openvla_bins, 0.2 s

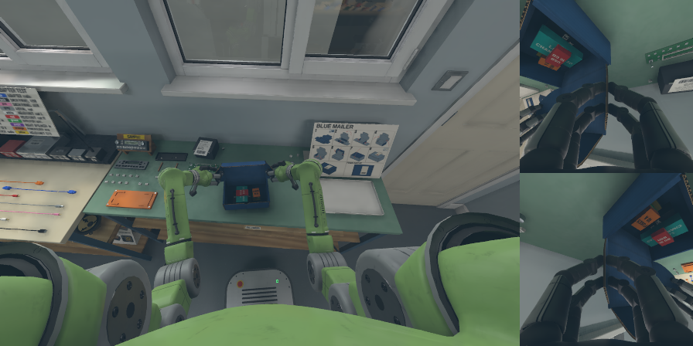R 58 -5 832, -46 0 89, -73 57 -38, 0, tips 18 -8 147, 18 5 146, -18 7 146, -18 -6 146. L -200 9 821, 39 -5 92, -82 -48 32, 0, tips 18 7 147, 18 -7 147, -18 -7 147, -18 7 146. Base. Camera 848, 0 -56 -83

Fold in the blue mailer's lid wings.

121 132 125 128 158 173 0 128 128 128 128 128 128 128 128 128 128 128 128 136 131 126 128 98 83 0 128 128 128 128 128 128 128 128 128 128 128 128 128 128 128
